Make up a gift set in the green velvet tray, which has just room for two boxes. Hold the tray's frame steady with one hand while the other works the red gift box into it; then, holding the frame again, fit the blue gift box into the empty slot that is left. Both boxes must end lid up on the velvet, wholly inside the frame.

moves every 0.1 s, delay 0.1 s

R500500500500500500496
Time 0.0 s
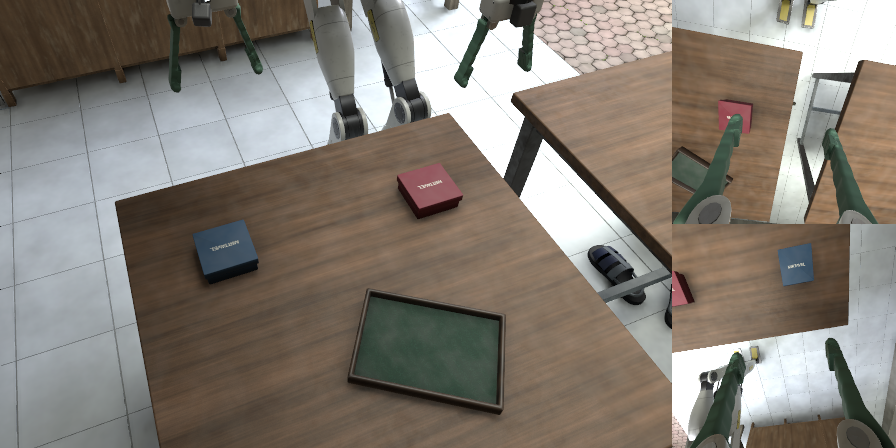C550 R451638444500600500407500464124e408534497 L576653467500600500593500536124e624563518

R501500499499500499500 L501500500500501500500
R502499497498499498491 L503499499500504500495e502495501
R503499495496499496500 L505498499500508500500e501487503
R504498492493498494496 L507497499500512500500e501484504
R505498490491498492500 L509496498500515500500e501481505
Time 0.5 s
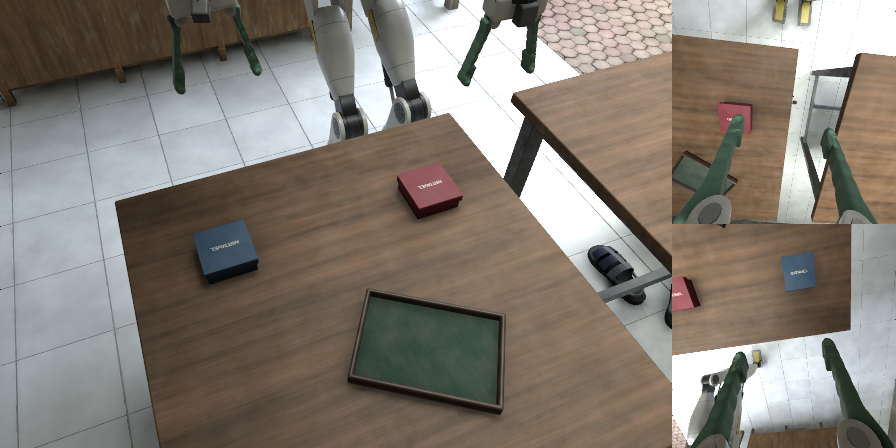C550 R452637442504600495407502463113e406535499 L578653467500600500596500528119e624560519

R507497488490498491495 L511495497500517500496e500478506
R507497488489497491500 L512495497500518500500e501481506
R507498488489497491496 L512496498500519500500e502487505
R507498487489498491500 L512496498500519500500e503491504
R507497487489498491496 L512495497500518500495e504492504
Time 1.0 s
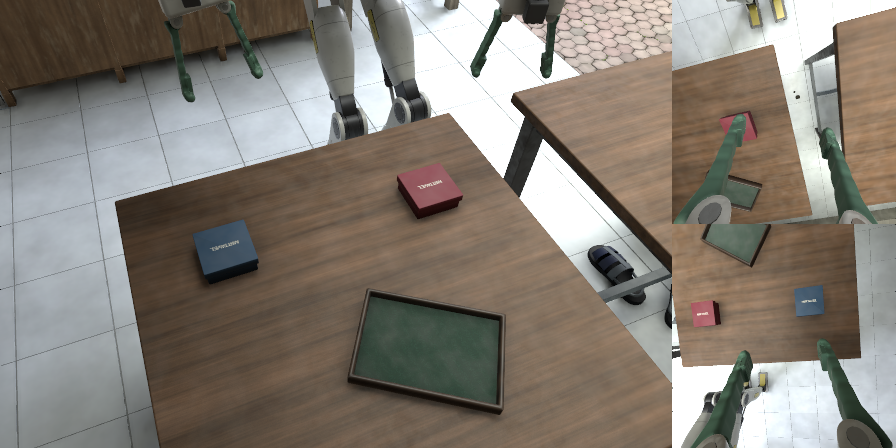C550 R456636435521595476410509457102e393547507 L584650465500600500600500494115e625551521

R507497487489497491500 L513495497500518500500e504492504
R507497488489497491495 L512496497500518500500e503492504
R507497488488498492500 L512496497500518500500
R506497488488498492496 L511495497500518500496
R507496488489498492500 L512496498500518500500
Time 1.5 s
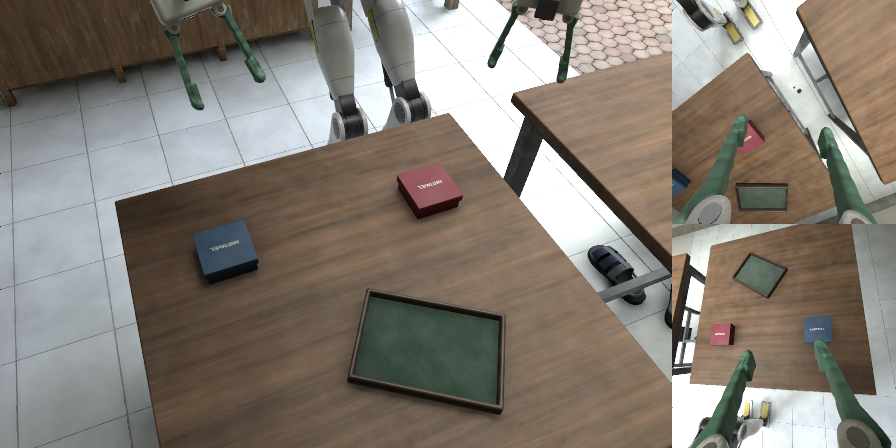C550 R459634428536583458414512450091e382568514 L591648464500600500592500460108e627546523

R507496487489498492496 L512496498500519500500
R507497487488498492500 L512496497500519500500
R507497488488498492497 L512495497500518500495
R507497488489498492500 L512496498500518500500
R507496488489498493497 L512496497500518500500
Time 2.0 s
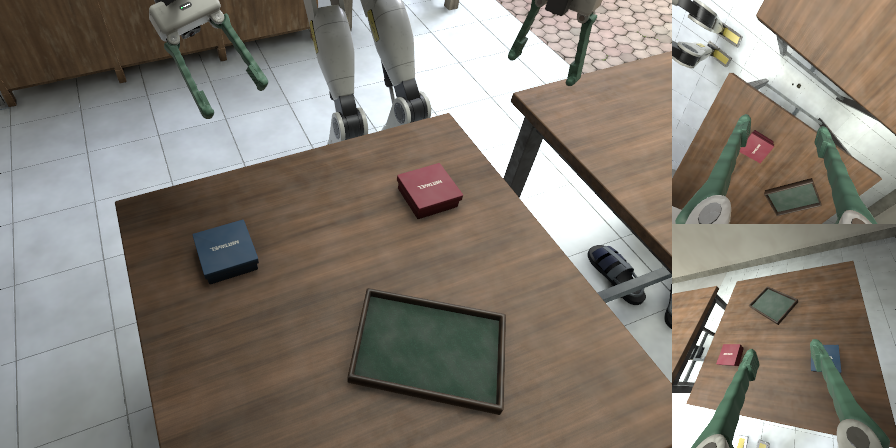C550 R463632421550566443419513444082e381601519 L597645462500600500572500430101e628543525

R508497487491498497500 L512496497500518499500
R510499486495497501500 L512495497500518500495e502497502
R511499488498496503500 L510496498500515500500e504499502
R509500492500496504500 L507498499500511500500
R505501495500497504500 L505499499500508500500
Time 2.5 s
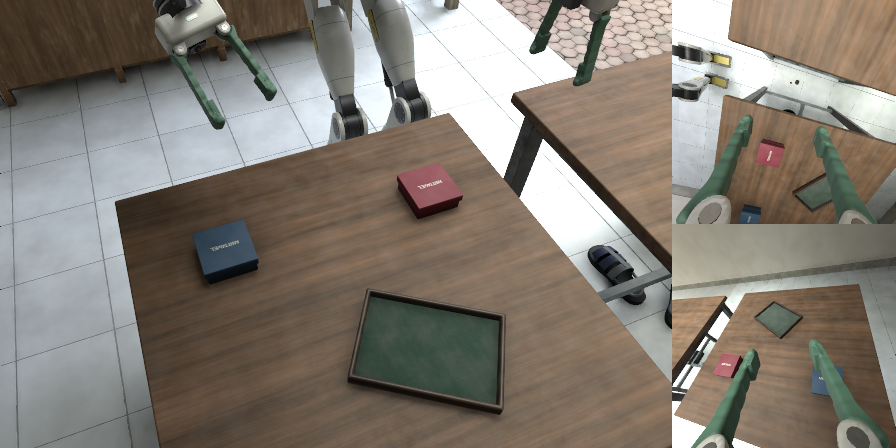C550 R468631414554559440422508437079e383606518 L603643461500600500546500411096e630541527

R503500495501498504497e502484489 L504498499500506500500
R504501495501498504500 L504498499500506500500e502503499
R504501494501497504496 L504499499500506500500e505504500
R504501494502497504500 L505499499500507500500e503502500
R505500494502497505500 L505498499500508500500
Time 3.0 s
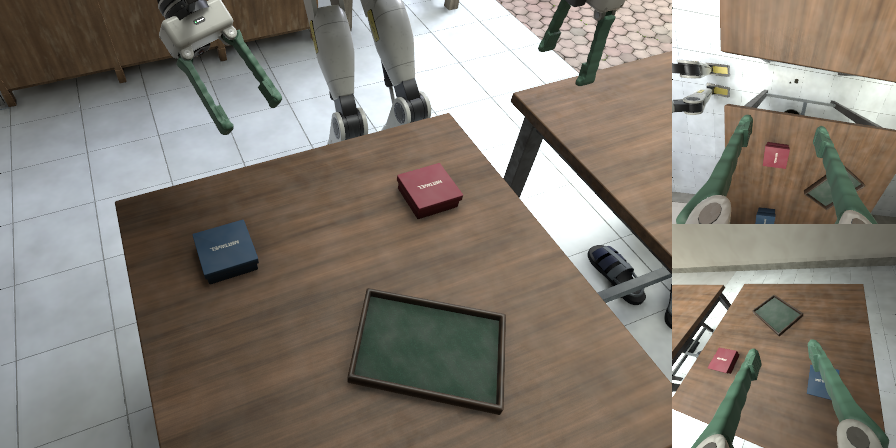C550 R470632411552564444425503434075e384598512 L606642460500600500534500406096e631541527

R506501493501497505500 L505498499500508500500
R507501493501496505500 L505498499500508500500
R508501492502496507497 L507498498500510500496
R510502489503495509500 L509497498500513500500e503501501
R512502488504493509500 L510497498500515500494e504500502
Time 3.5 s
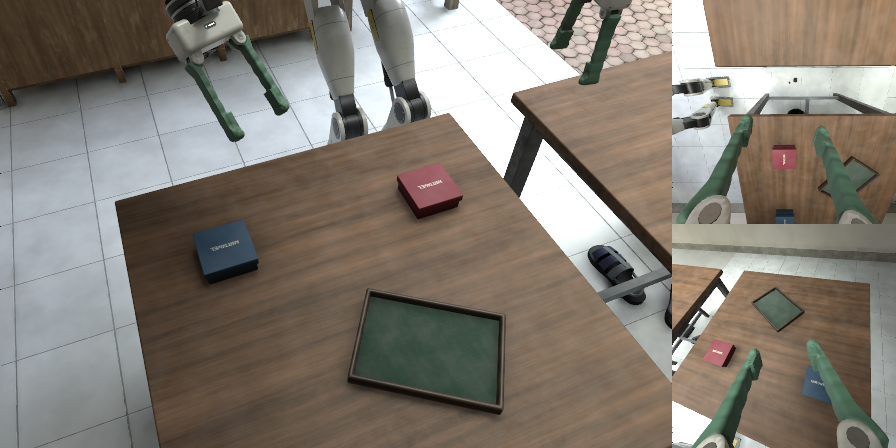C550 R473632407549572450430498428072e393603500 L609641459500600500517500401096e631541527

R512501489503493508500e528493470 L510497497500515500500e502500501
R511500490503493508500e521482476 L509496497500514499500e503502500
R509501490503493508496e518475479 L508497499500513500497e503502500
R510500489503493507500e517472481 L509497499500513500500e502499501
R510501489503494507497e519472481 L509497498500513500500
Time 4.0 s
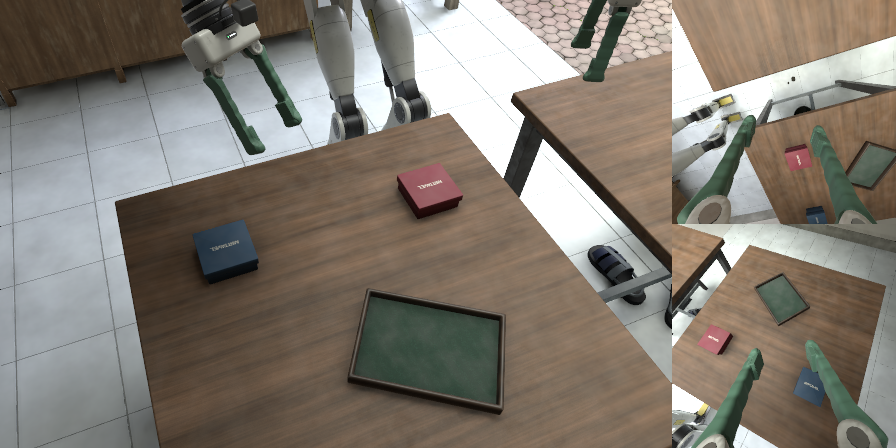C550 R479633401544582462442494419068e406597484 L614639458500600500489500401087e633541527

R511501488503493508500e523468480 L509496497500514500500
R512502488504492508500e528467480 L510496498500516500500e503501501
R512501487505491508500e534465480 L511496498500517500496
R513502486505490509500e542465480 L512497497500518500500
R513502486505490509496e547465482 L512496497500518500500e501499501
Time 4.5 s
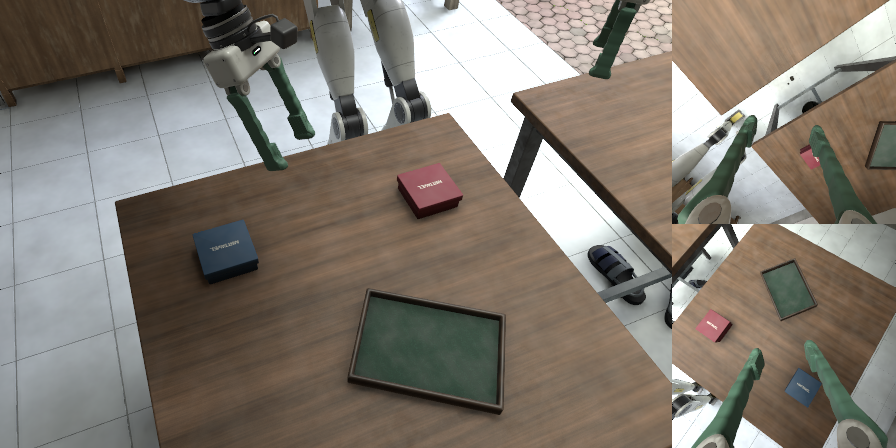C550 R486634394537590476456494410065e420579473 L619637457500600501460500408083e633541528

R512503487505491508500e552467484 L511495497499517500500
R510502488504492507500e554473488 L510497498500515500500
R507501490503494505500e550480492 L508497499500511499500e500502499
R505503493503495504500e547487494 L505498499500508499497e502504499
R504504494503496504500e553492496 L505498499500508500500
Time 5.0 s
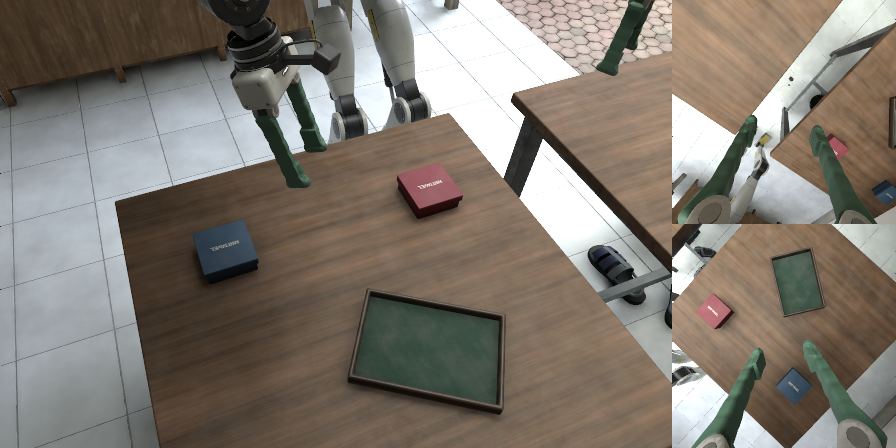C550 R491635387529595490472498404061e448563465 L625635455500600500437500423083e633540528

R505501493502497503500e553496498 L504498499500507500500
R505499494501497502500e540499500 L504499499500505500500
R503498496500497502500e528502501 L503499500500504500500
R500498497e517503501 L501499500500503500500
Re506502500
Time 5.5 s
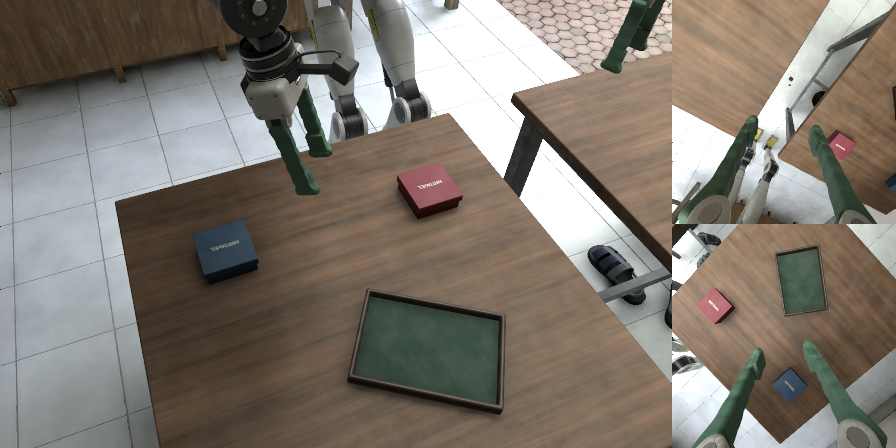C550 R493634385526596494478500402061e472561463 L627634455500600500429500430080e633540528

hold
hold
hold
R500504500 L500503500
R500511500501500501500e493504499 L500510500e504514498
R499518500e488509498 L500518500e507524496
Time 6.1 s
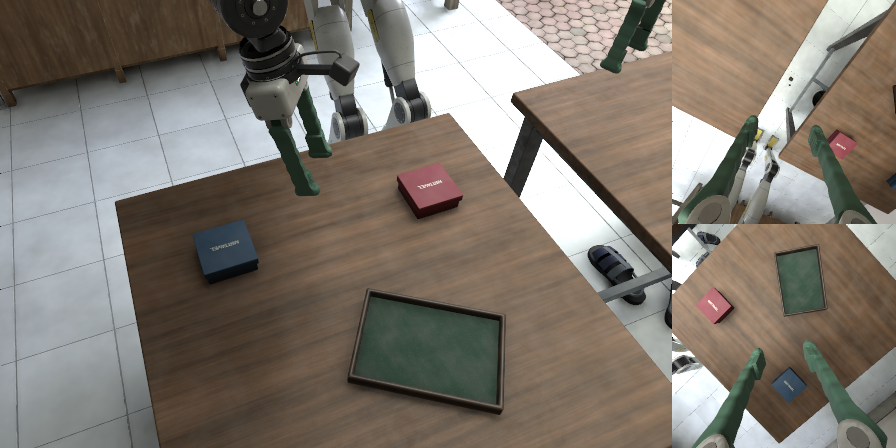C550 R493635384526596494478500403061e473562463 L627635455500600500428500430080e633541528

R499524500e489517497 L501524500e508530496
R501525499e490521496 L500526499e509530496
R500528500e491524496 L500529501e509532495
R500524500e493522496 L500524501e507528496
R500521500e493520497 L500521500e506525497
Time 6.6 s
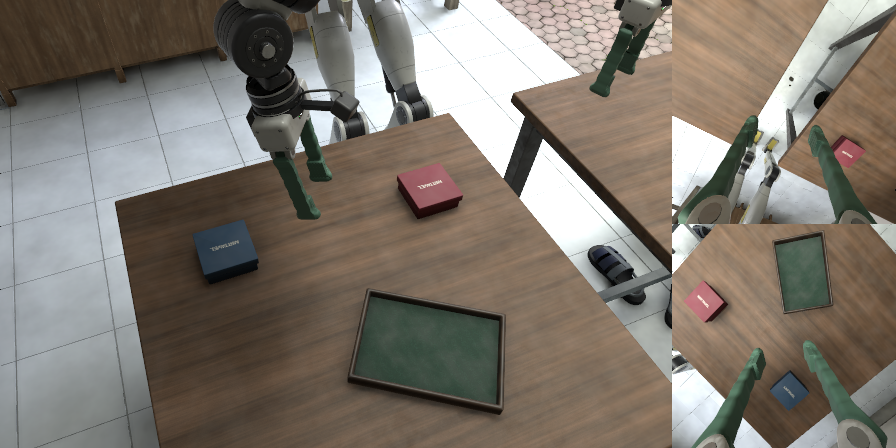C550 R493648384525597495478500403061e468572462 L627648455500600500428500430080e638556526

R501521500e493520497 L500520500e506525497
R500521500e493521496 L500520500e506526497
R500519500e492521496 L500520500e507526497
R500519500e491521496 L500520500e507527497
R499516500e490519497 L500516500e507526497
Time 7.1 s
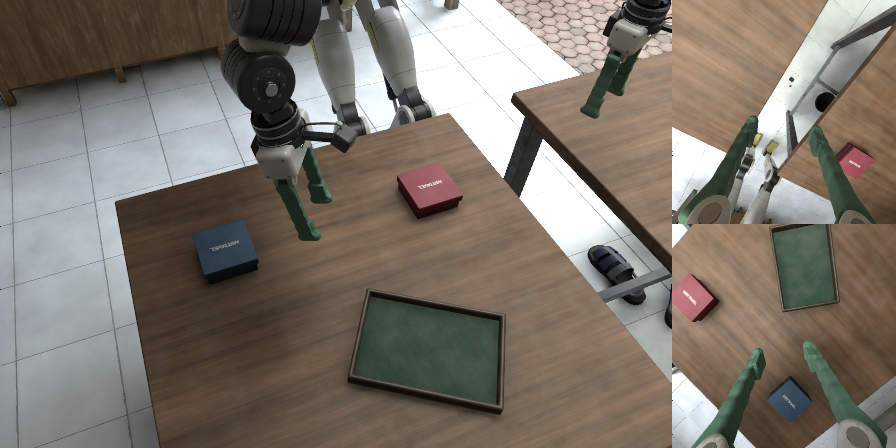C550 R493660384525597495478500402061e464584460 L627660455500600500428500430080e642571524

R500510500500500499500e491513498 L500510500e505518498
R500502500e495504499 L500502500
R500498501e499500499
hold
hold
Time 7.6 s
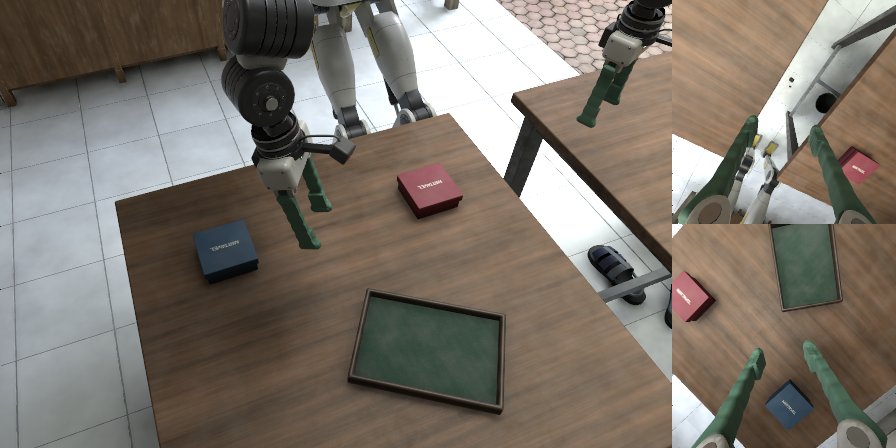C550 R493664384525597494478500403061e460589459 L627664455500600500428500430080e644578524

hold
R500502499 L500502500
R500507500e498506499 L500507500e502506499
R500515500e493514498 L500515500e503514498
R500524500e490522496 L500524500e505522498
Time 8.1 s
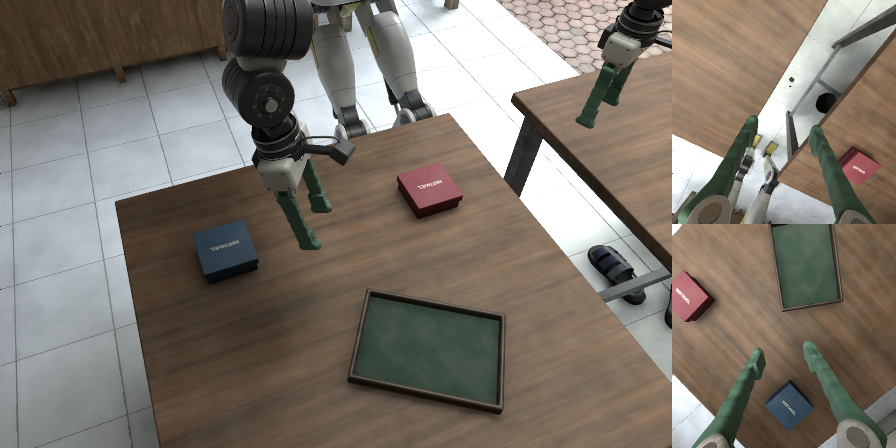C550 R493665384525597495478500403061e460590459 L627665455500600500428500430080e645579523

R500527499e490523496 L501526499e506523498
R500519499500500500500e493516497 L501519499e504517498
R500512500e495512498 L500513500e503512499
R500513501e493514497 L500513501e503513499
R499514500e492514498 L500513500e503514499
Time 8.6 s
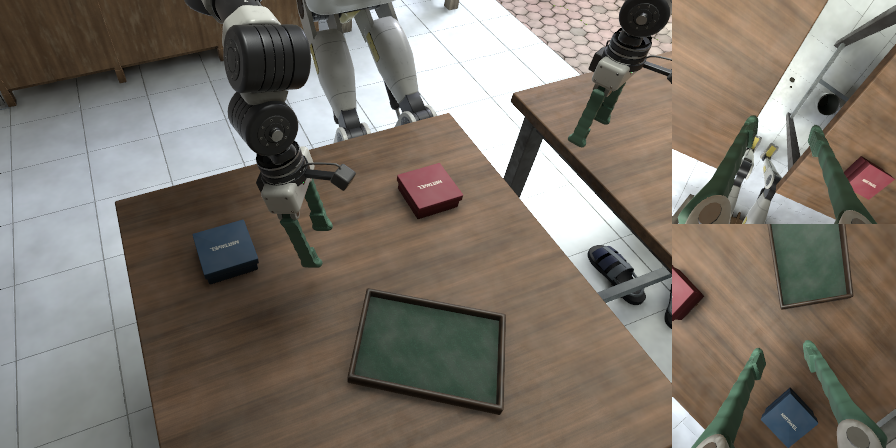C550 R493676384525597495478501402061e456600457 L627677454500600500428500430080e647589522

R500516500e492516497 L500515499e504516499
R500515500e492516498 L500516500e505515499
R500511500e492514498 L500512501e505513499
Re494510499 Le504509500
R500499500e497503499 L500499500e502502500
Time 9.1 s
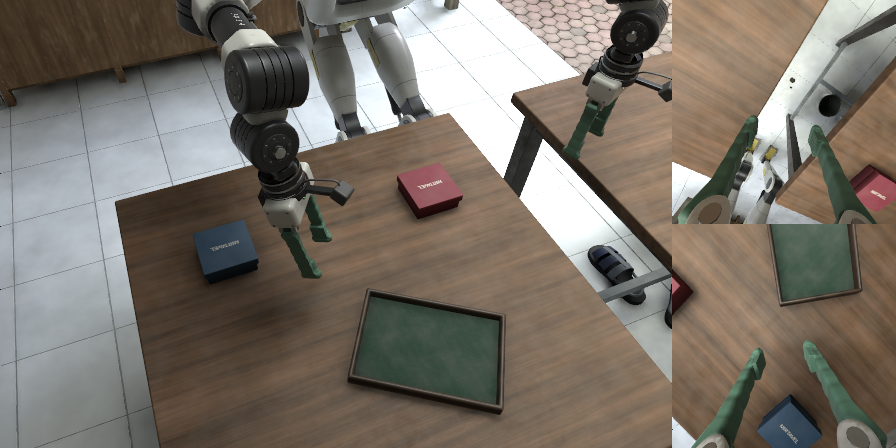C550 R493685384525597495478500402061e451609456 L627685455500600500428500430080e650597521

Re500499500 Le500499499
hold
hold
R507503498500500500490
R515501497500500500481e513495499
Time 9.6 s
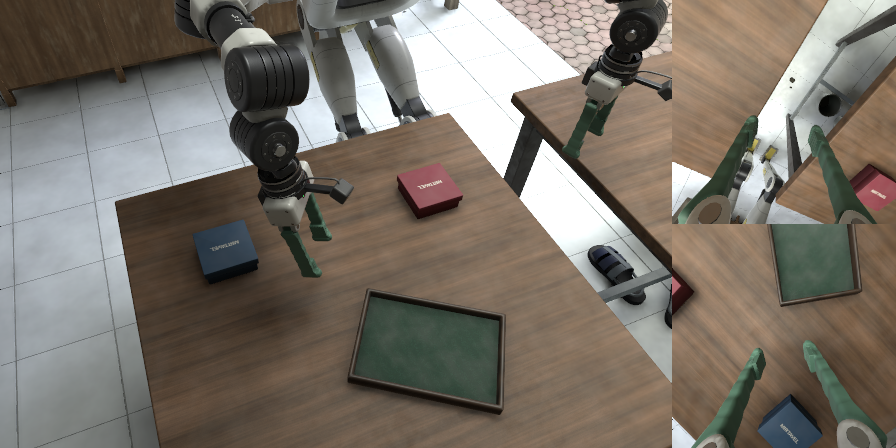C550 R493684384525597495478500402061e451609456 L627684455500600500428500430080e650597521

R526499495e527492499
R536498493499500500473e537492498
R544501491e547495499 Le500502501
R546501489500500500500e557499500
R540505491e554508502
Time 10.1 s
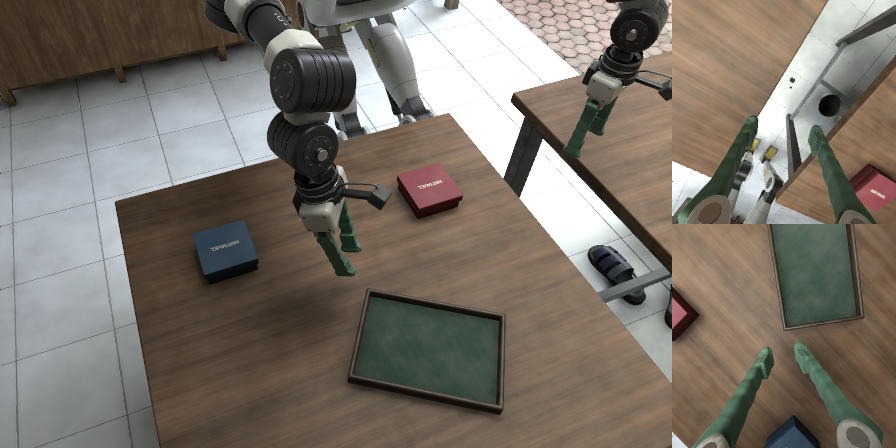C550 R509683381526596494478500402034e468606455 L627684455500600500428500430080e650596521

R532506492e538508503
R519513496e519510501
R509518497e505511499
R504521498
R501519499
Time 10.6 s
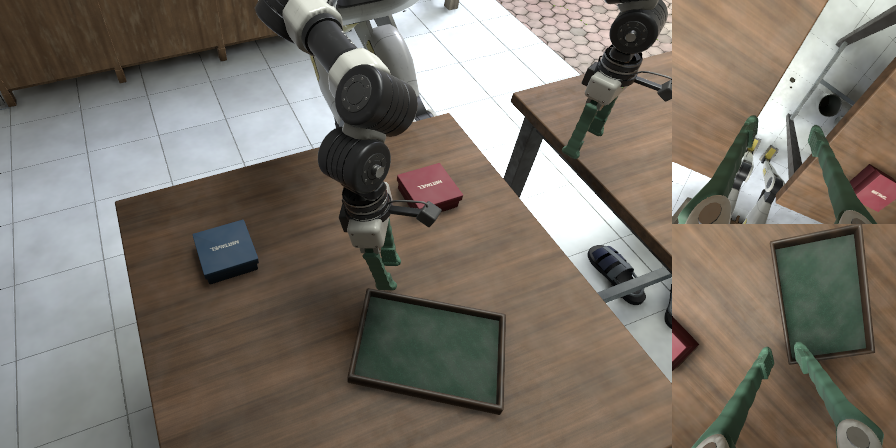C550 R523689377525597495478500402034e486611455 L627684455500600500428500430080e651598521

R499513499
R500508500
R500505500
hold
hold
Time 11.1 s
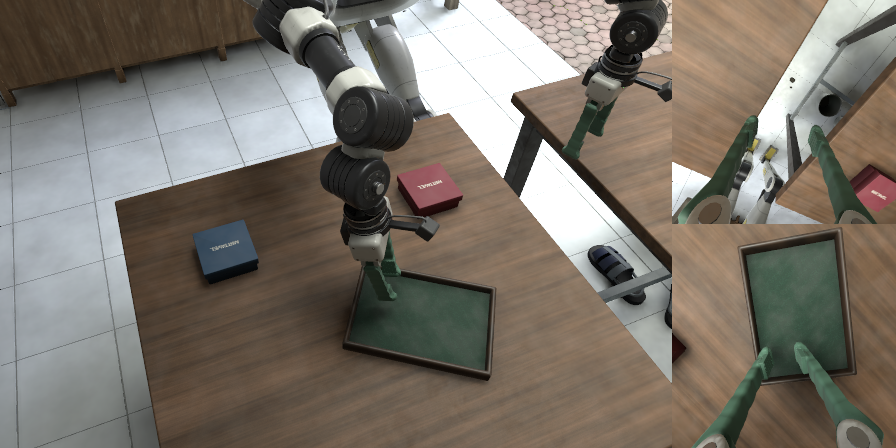C550 R524696377525597494478500403034e484614454 L627684455500600500428500430080e650598521

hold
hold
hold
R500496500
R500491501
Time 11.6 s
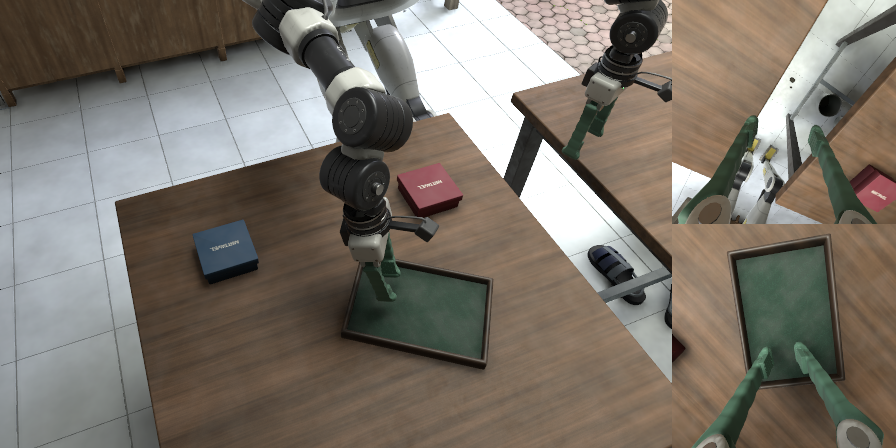C550 R524696377525597494478500402034e484614454 L627684455500600500428500430080e650598521

R500487506
R499487513
R498489521
R498491526500501500500
R499496528
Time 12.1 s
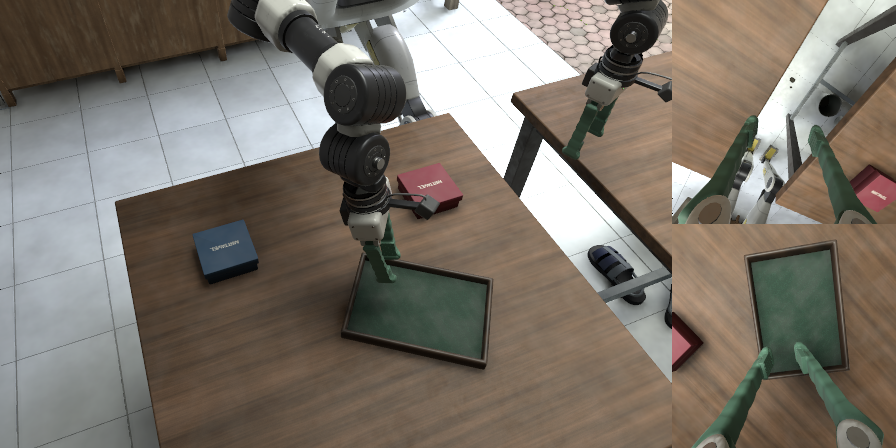C550 R523690384525597494477500403034e474608454 L627684455500600500428500430080e651598521

R499502527
R499509522501500500500
R499513513
R500513506
R501510502
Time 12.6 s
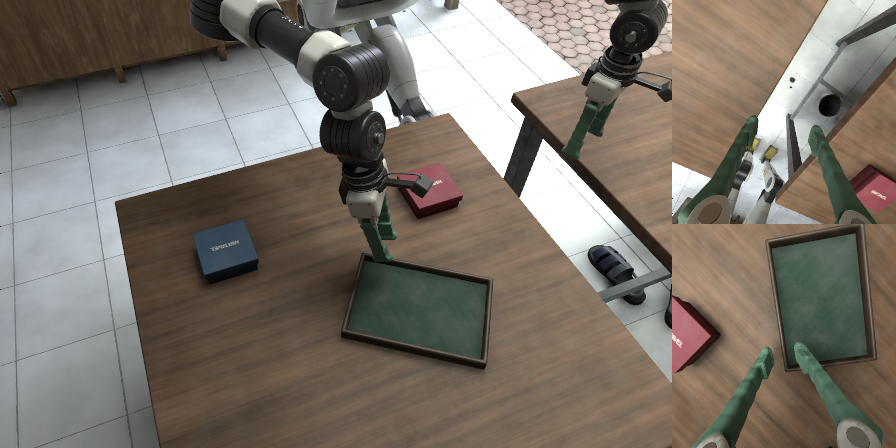C550 R523693395525597493476499403034e458609455 L627684455500600500428500430080e651598521

R500506501
hold
R500501500500501500500
hold
hold
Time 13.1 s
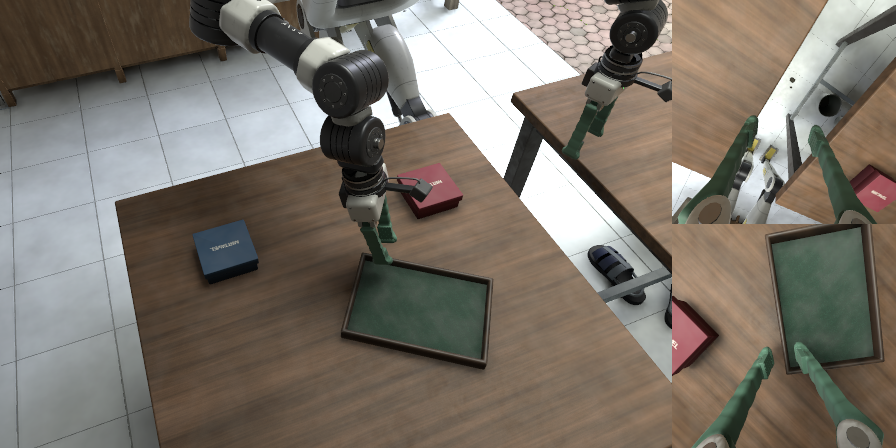C550 R523695395525597494476500403034e457610455 L627684455500600500428500430080e651598521

R498501500
R497504500500500500494
R496507500500501500500
R497509500500501500490
R499510500
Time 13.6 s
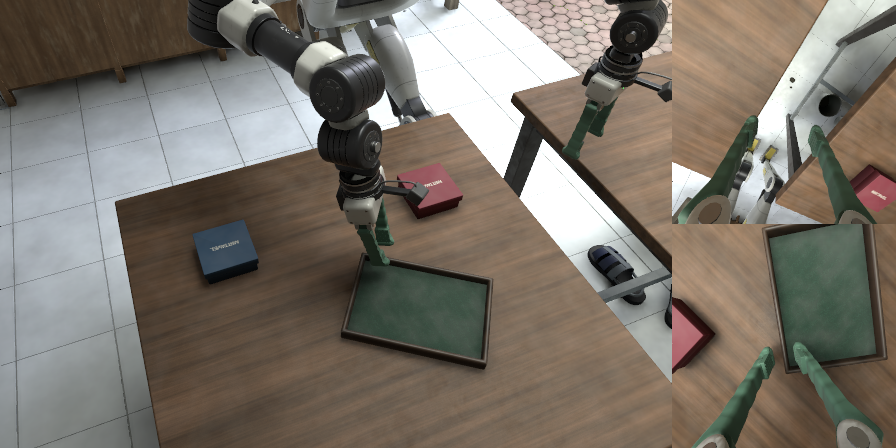C550 R522697395525597493475500403026e456611455 L627684455500600500428500430080e651598521

R500511500
R500509500
R500506500
hold
hold
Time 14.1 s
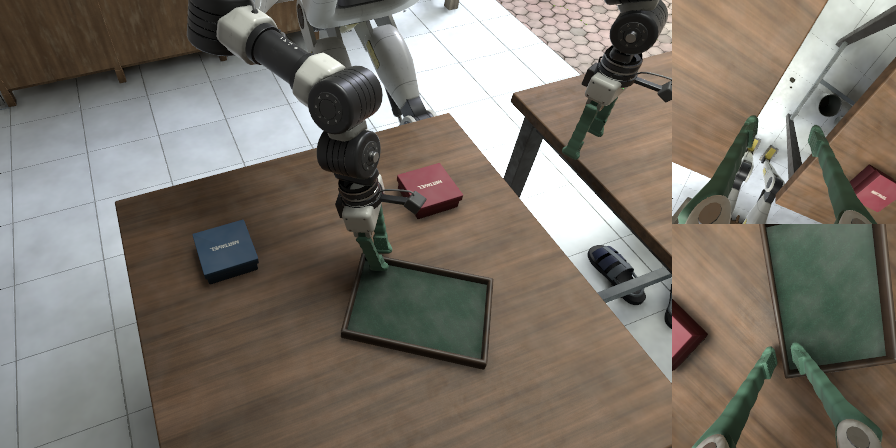C550 R522702395525597493475500403024e455614454 L627684455500600500428500430080e651598521

R500500499500500500483
hold
hold
hold
hold
hold
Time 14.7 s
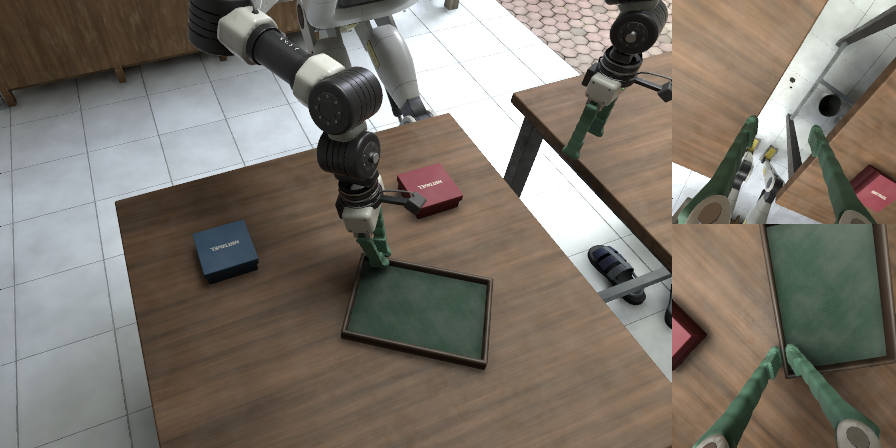C550 R522702395525597493475500403007e455614454 L627684455500600500428500430080e651598521

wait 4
R500500499500499500500
R501500496500498500500
R502500493500496500500
R503500493500493500500
R503500496500491500500
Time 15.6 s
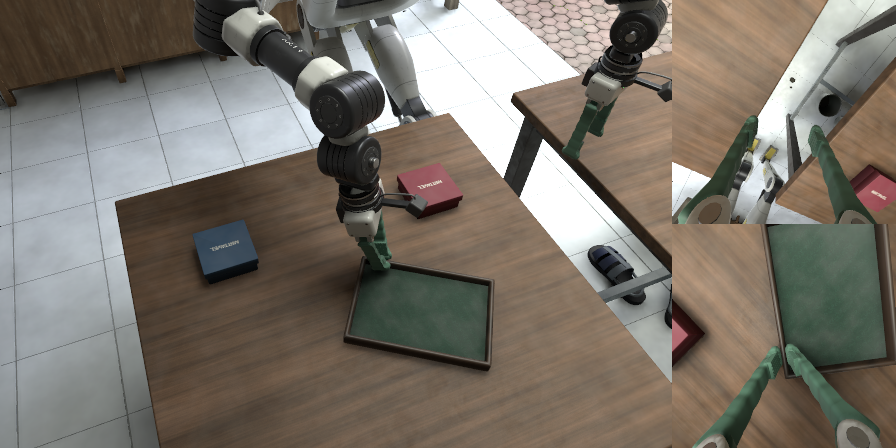C550 R522702393525597495480500402007e458614454 L627684455500600500428500430080e651598521

R503500500500489500500
R502500508500488500500
R502499516499488500500
R501499524499488500500
R500499528500488500500
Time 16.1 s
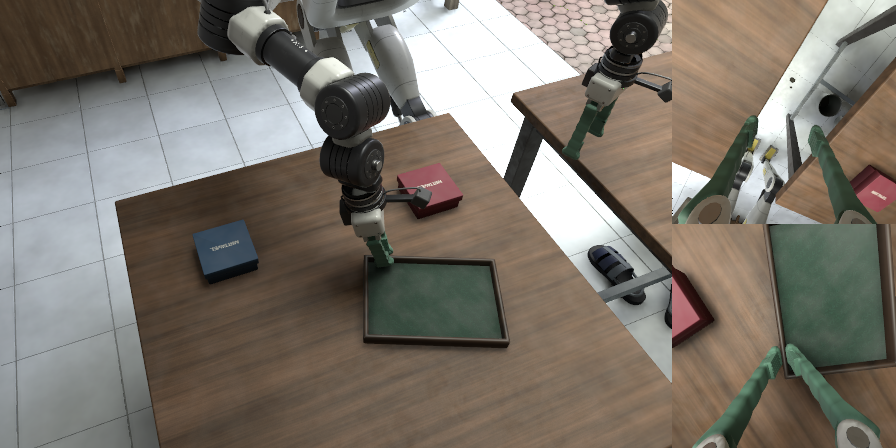C550 R524702397525597500500500400008e460613454 L627684455500600500428500430080e650598521

R500500525500490500500
R500500520500492499500
R500500515501494499500
R500499510501496500500
hold
